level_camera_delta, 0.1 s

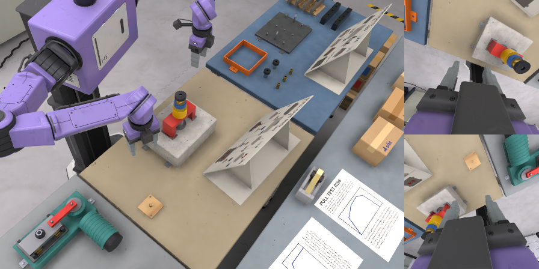R -105 954 602, 0 100 0, -85 0 -52, 62. L 66 947 995, 0 100 -1, -43 -1 -90, 56. Base. Camera 1237, 7 82 56, 100 -8 0

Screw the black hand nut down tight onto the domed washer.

R500500500500500500500 L516504536501494501500 B500500500
